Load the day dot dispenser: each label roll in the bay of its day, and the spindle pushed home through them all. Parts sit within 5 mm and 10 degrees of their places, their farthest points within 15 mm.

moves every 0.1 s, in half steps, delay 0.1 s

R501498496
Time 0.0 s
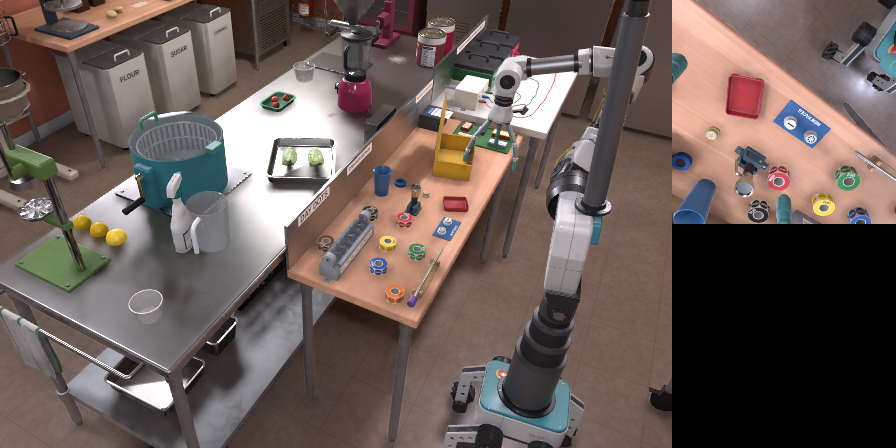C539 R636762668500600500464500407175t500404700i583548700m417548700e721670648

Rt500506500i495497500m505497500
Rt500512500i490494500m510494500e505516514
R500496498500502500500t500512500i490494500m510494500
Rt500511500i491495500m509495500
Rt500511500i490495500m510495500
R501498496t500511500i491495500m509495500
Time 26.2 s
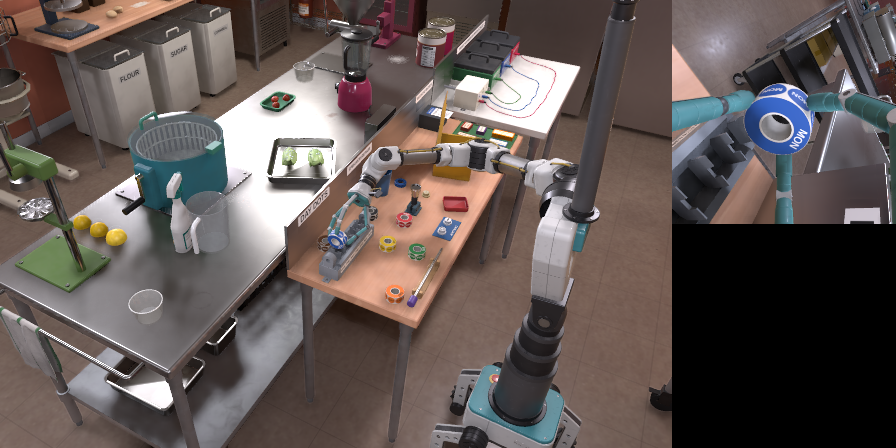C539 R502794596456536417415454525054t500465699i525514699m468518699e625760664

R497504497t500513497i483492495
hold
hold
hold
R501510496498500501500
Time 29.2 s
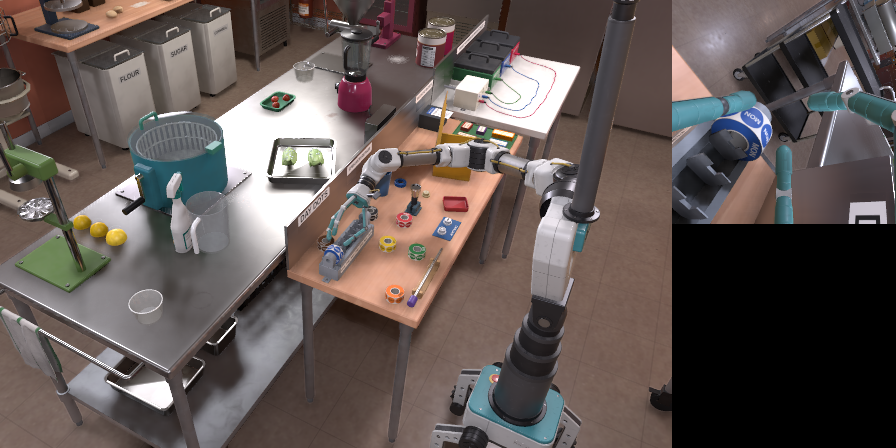C539 R502794597455542421413457526061t500462699i531518699m468519699e625758664

R528458511538508470500i503502500e495390513
R534466514540508470500
R537476517540508468500
R541482520540508468500
R542490520538508468500
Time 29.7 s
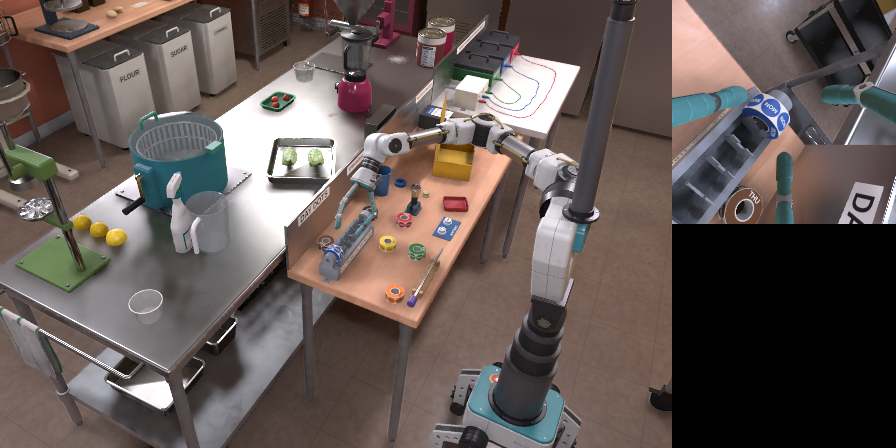C539 R508788600463568437407469521072t500458699i537521700m463521700e624736667

R546494523538508470500
R550500524540508470500
R554504525540508470500
R555510527540508470500e484444480
R557516530540508470500
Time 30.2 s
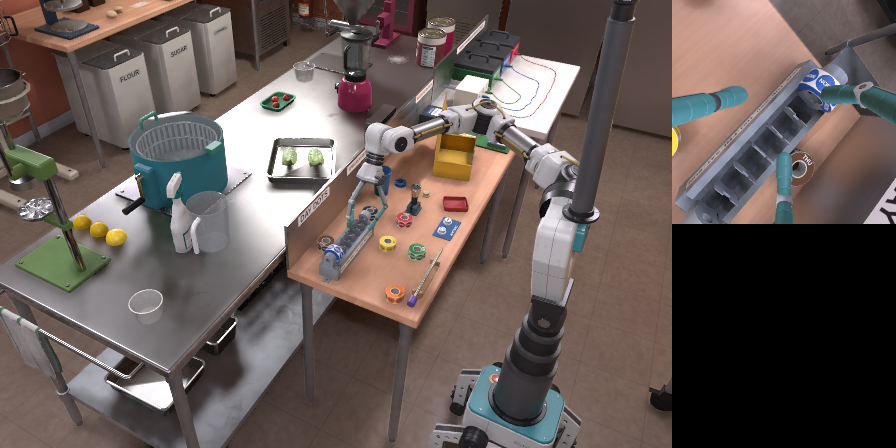C539 R520790608479591464403486521072t500458699i537521700m463521700e622722665

R558520532540508468500
R561526531538508468500
R560532533538508468500
R563540531538508470500
R561548531540508470500
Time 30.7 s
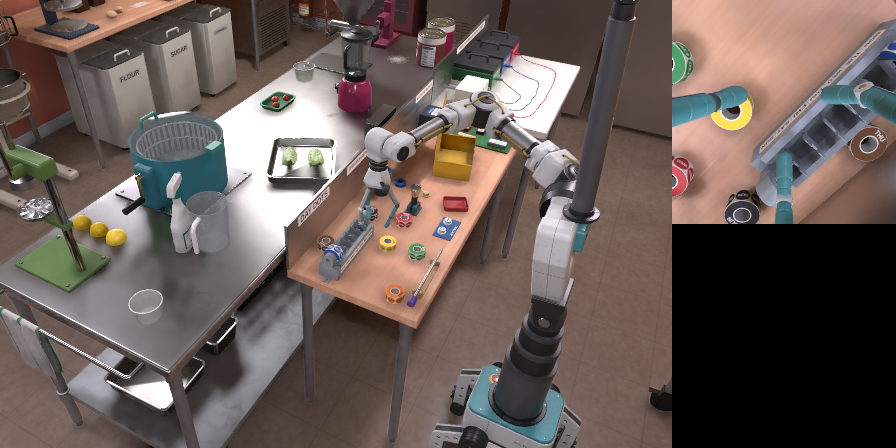C539 R533796617499600491403501525072t500458699i537521700m463521700e618713660

R559558530540508470500e462494468
R548564524537508472500
R533564516530506476500
R519550507523504483500
R510530502
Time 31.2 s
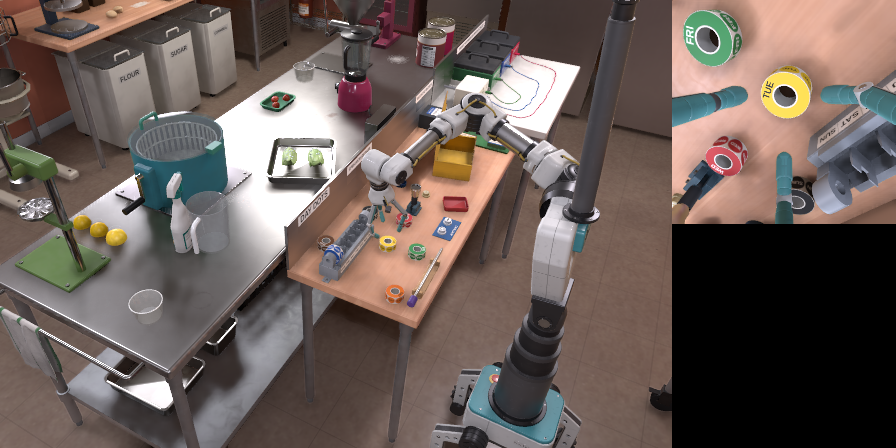C539 R544808624519597516406513532072t500458699i537521700m463521700e611712654

hold
hold
hold
hold
R500512498
R500528498
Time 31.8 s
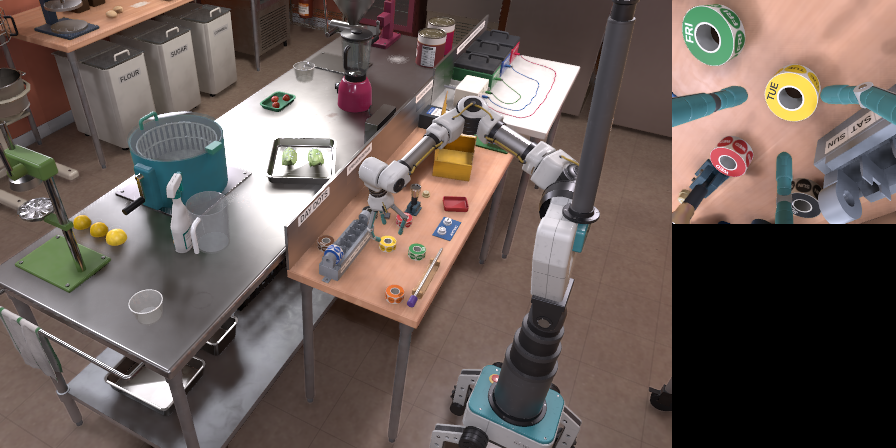C539 R545811625522596519407515533072t500458699i537521700m463521700e608714652

R500544498
R501552496
R501550496e492526498
R501546496
R500534498
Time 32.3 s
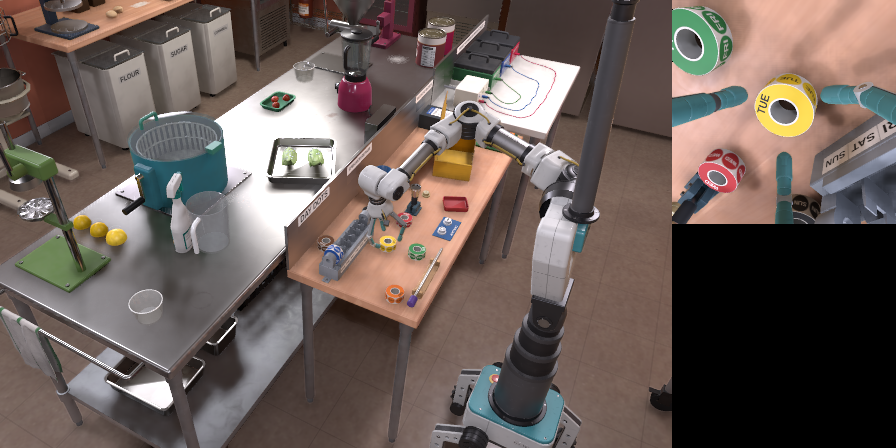C539 R545820625522596519407515533072t500458699i537521700m463521700e606719652

R500524498
R500512498
hold
hold
Rt500503500i498499500m503498499
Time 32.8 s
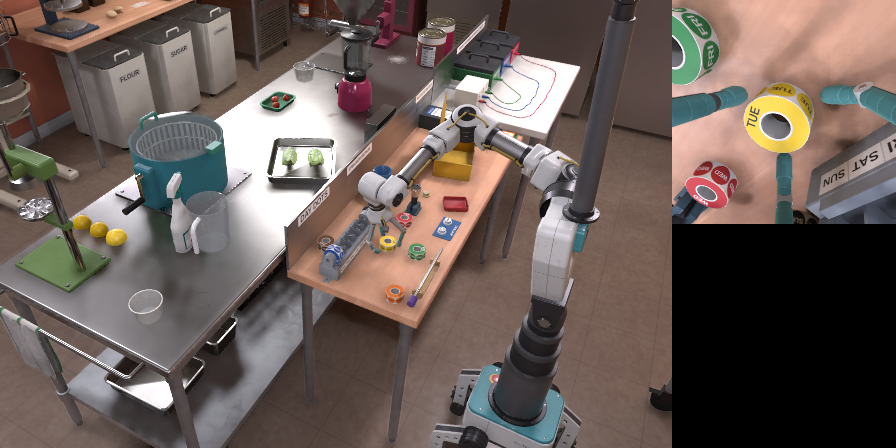C539 R545825625521596519407514533072t500458699i537521699m463521700e606721651

Rt500505500i496498500m505497499
Rt500505500
Rt500505500i496498500m504498500
Rt500505500i496497500m500500501
Rt500499500i496497500m499500500
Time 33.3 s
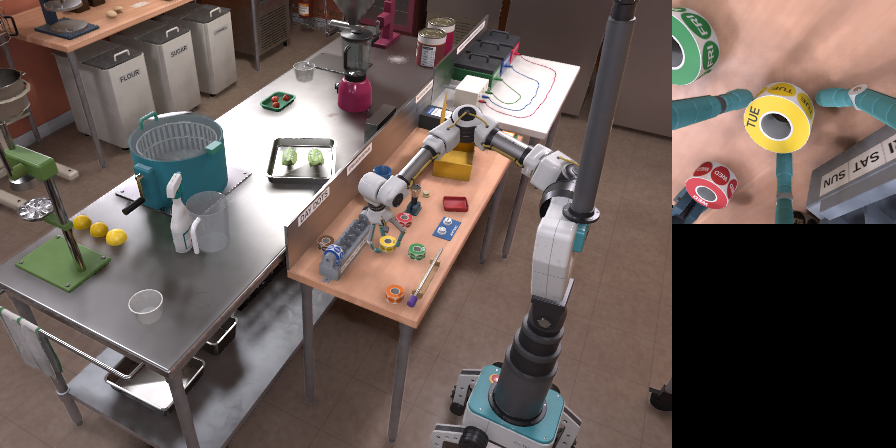C539 R545825625521596519407515533062t500463699i532519699m468519699e606721651

Ri496497500
Rt500498500i496498500
Ri496498500
Ri496498500
Ri496498500
Ri499500500
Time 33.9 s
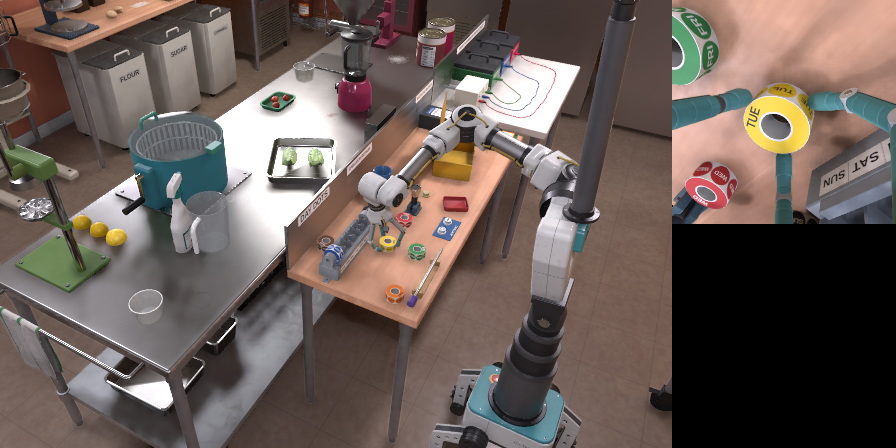C539 R545825625521596519407515533058t500462700i525514700m466519699e605721651

Rt500506499i494497498m507496499
Rt500511498i487493496m514492497
R501496496t500515497i482490494m519489496
R501480496
R500456498500500502500i484491495
R500424498495500505500
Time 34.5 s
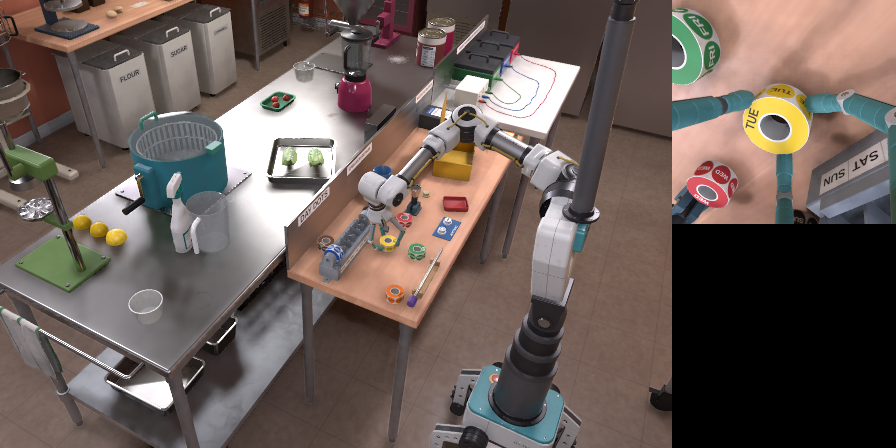C539 R545824625522596519407515533054t500465699i523513699m468519699e606721651

R500398498487498511500m517489496e545452529
R498392500477496517500e564456544
R494400499468494523500e578466553
R490420498463492526500
R484434496463492528500
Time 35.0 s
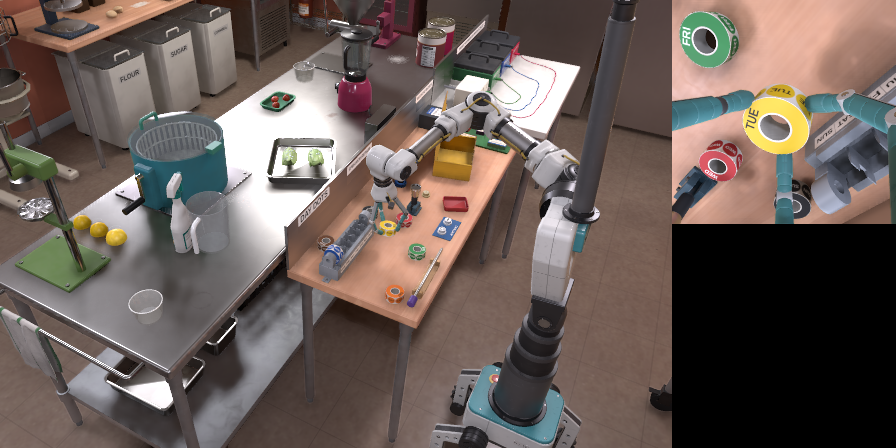C539 R544805624510599506405508529054t500465699i523513699m468519699e615713658

R479448493462492530500
R476458490462492530500
R472468487462492530500
R468474486462492530500
R463478483462492530500
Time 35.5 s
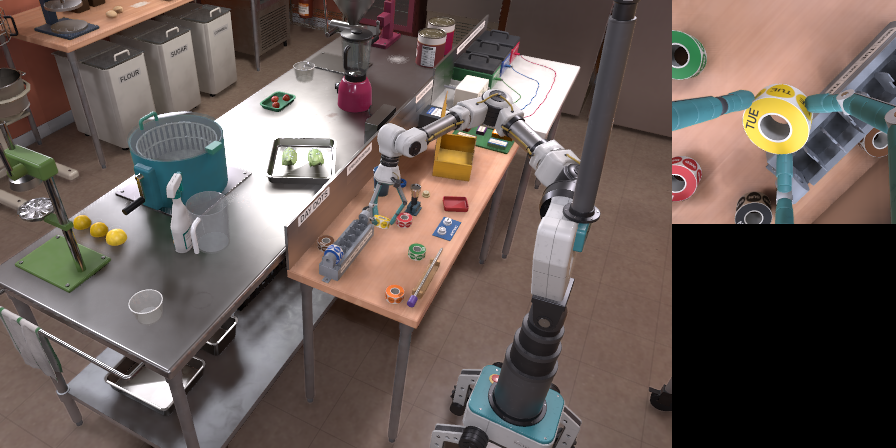C539 R538795621489597479403494522054t500465699i523513699m468519699e630715668

R459482482462492530500
R456486479462492530500e526548519
R454490479462492530500e521552515
R450494476462492532500t500512498i484492496m517488496e512558511
R448498475462492532500e504566507
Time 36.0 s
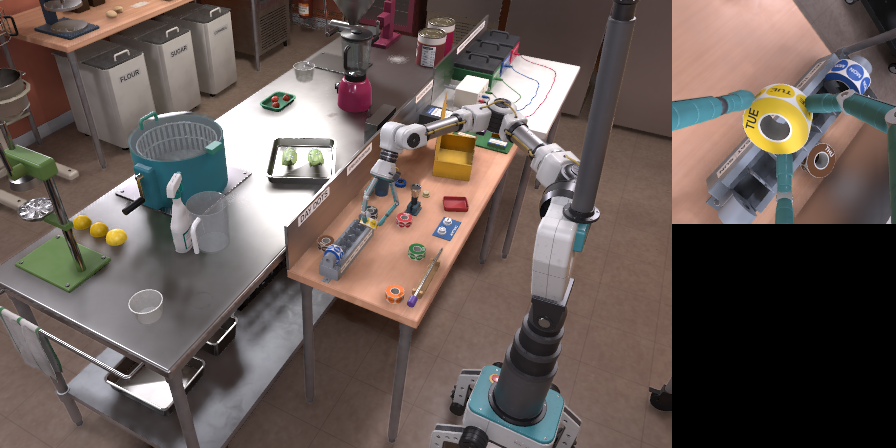C539 R527792615472583452404479520054t500465699i523513699m468519699e636725672

R447502473462492532500e496572501
R443504472462492530500
R441508472462492530500
R441514470460492530500
R443520470460492530500
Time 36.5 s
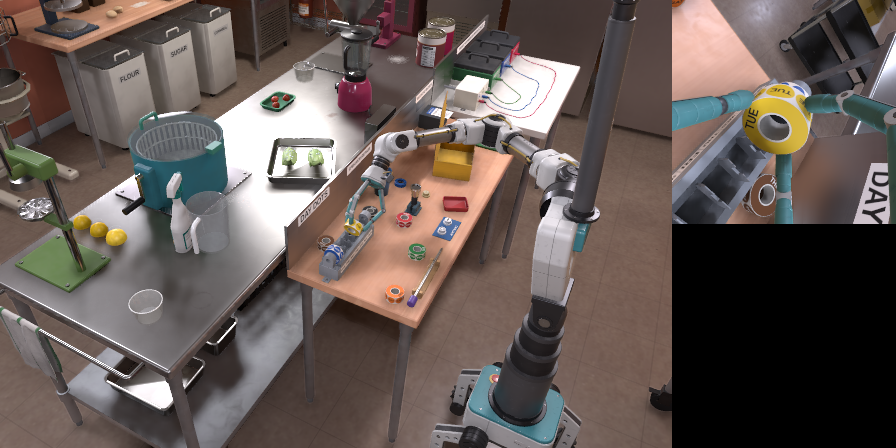C539 R515791609460559430409464522054t500464699i523513699m467518699e635739672

R447524473462494530500
R458528478466494529500
R471530483472496524500
R484522490480498516500
hold
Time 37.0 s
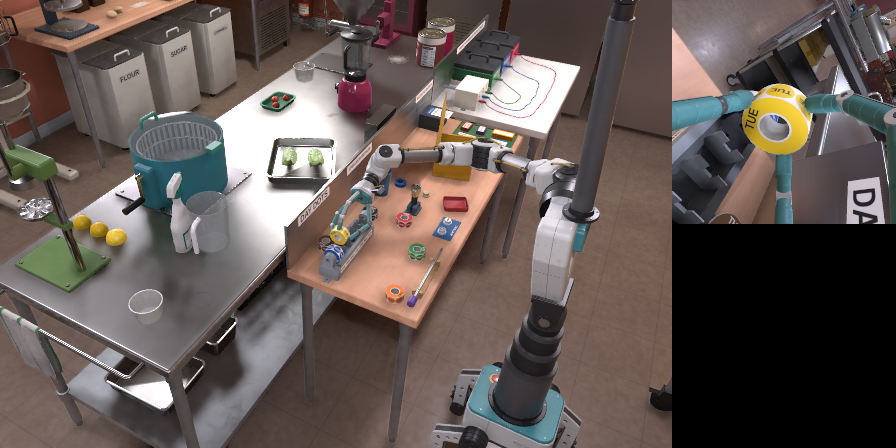C539 R505795603455532417416454528054t500464699i523513699m467518699e629759666

hold
hold
hold
R503510497500500502500
R503520497e495512495
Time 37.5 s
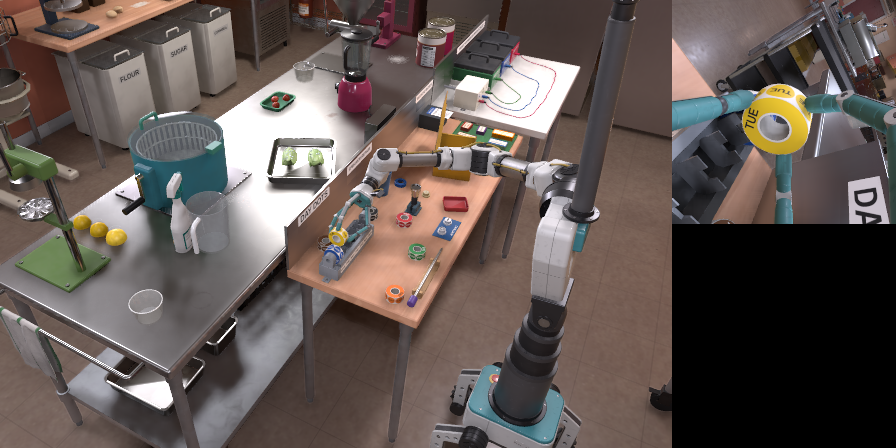C539 R504796603454528416417453530054t500464699i523513699m467518699e629763665

R503534497498500501500e494518490
R500540498
R501544496
R501544496502500500500
R501536496
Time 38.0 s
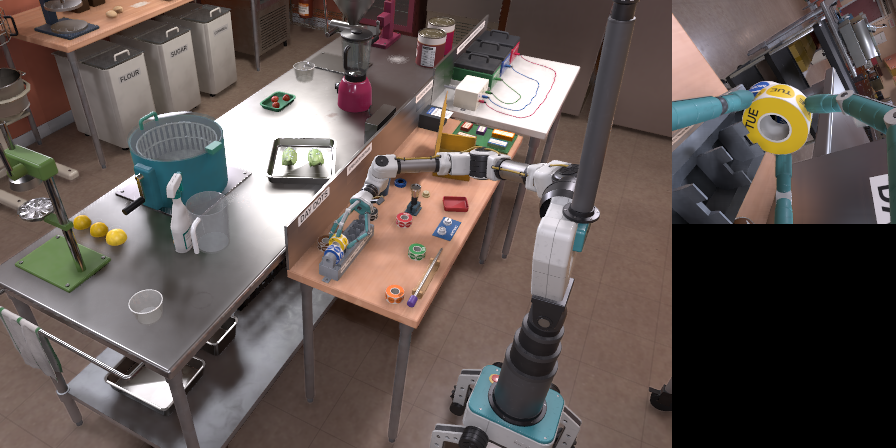C539 R504804603454526415417452530054t500464699i523513699m467518699e628766663

R500526498t500510498i489494497m513492497
R500516498t500503499i496498499m505497499
R500506498500500498500t500499500i501500500m499500500
R500500498t500499500i501501500m499501500
R501498496500500500500t500498500i501501500m499501500
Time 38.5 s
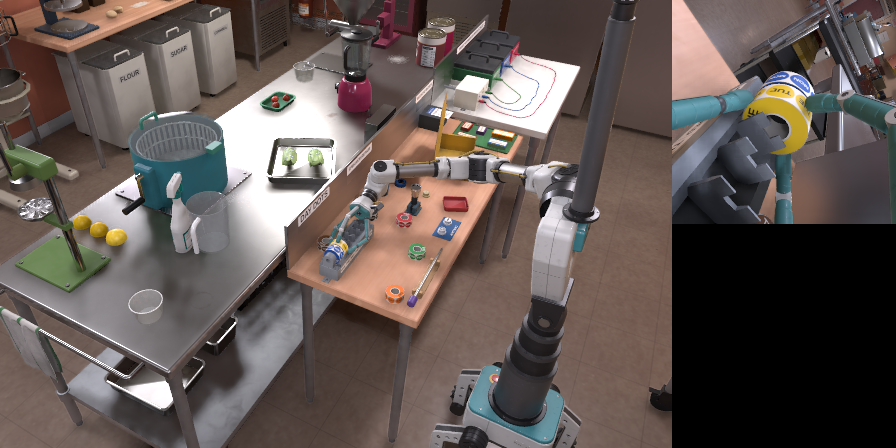C539 R504809603454527415417452530057t500463699i524514699m466519699e628769661

Rt500498500i502501500m499501500
Rt500495500i506503500m496502500
Rt500495500i512506500m496503500
Rt500497500i510506500
hold
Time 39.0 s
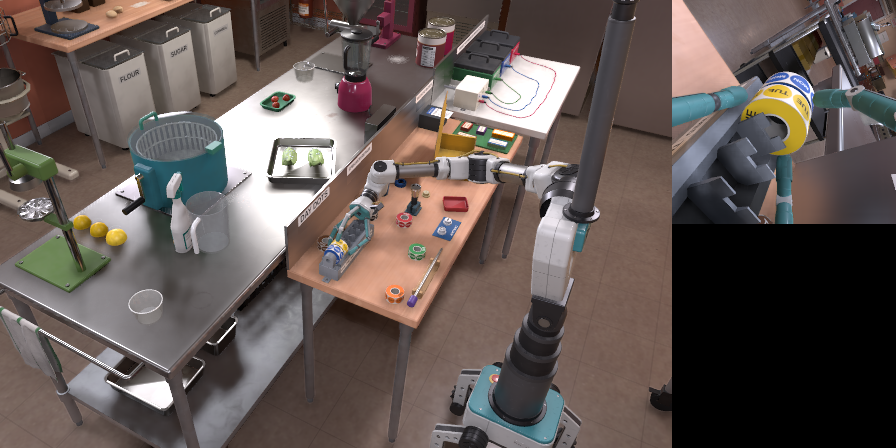C539 R504809603454527415417452530068t500458699i530518699m463521699e627769661

hold
R502478499t500500501
R502458499502500499500m498500501
R504426501512500495500i501500500m499500500e502442525
R508408502523500489500m502499500e502410533
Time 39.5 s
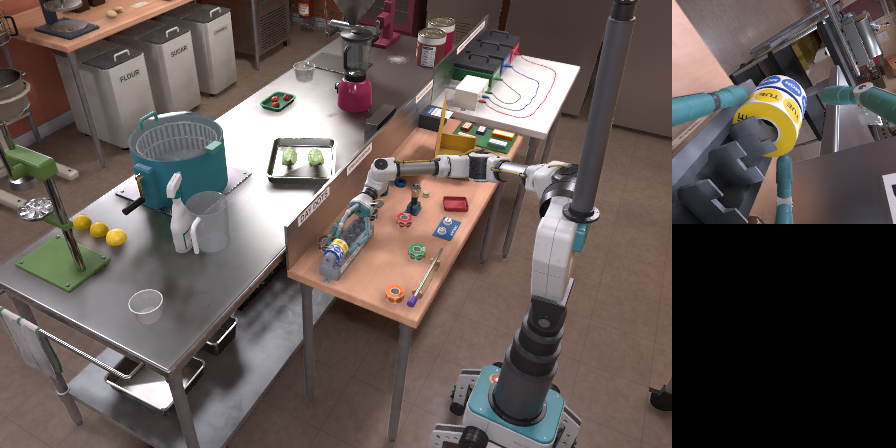C539 R504806603454527416417452530074t500457700i536521699m461523699e628768662

R514404510533500483500e502388535
R522416513540500481500m502499500
R530436521542500477500
R535452527542500477500
R542464532543500475500
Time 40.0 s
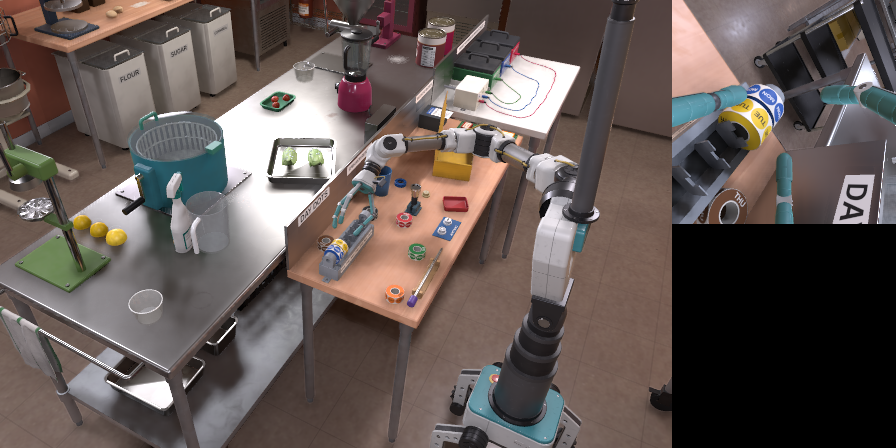C539 R508790607459553426411458518073t500457700i537521699m463522699e629747669

R547472536543500475500
R552480541545500476500e507422504
R557486546544498478500e510428502
R560492551544498478500
R565498554544500478500
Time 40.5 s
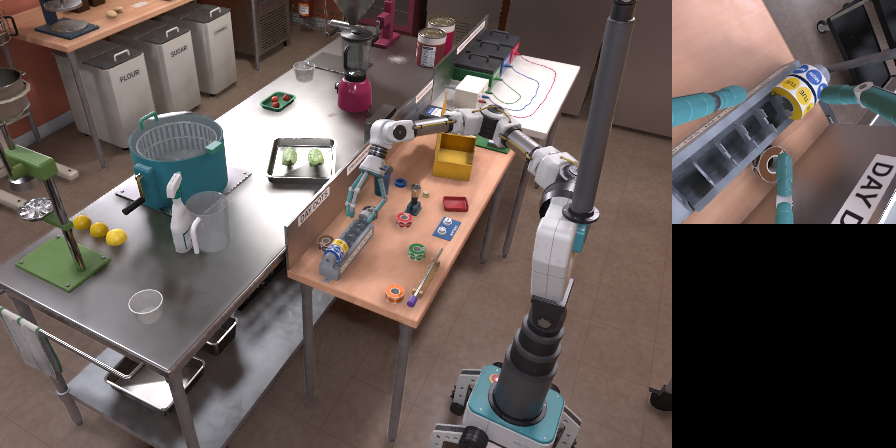C539 R518788616469577444406468508073t500457700i537521699m463522699e631730670

R571504558545500476500
R574510561543500475500
R577514564543500475500e520464503
R581520566543500475500e522466503
R582526569545500476500e518472502
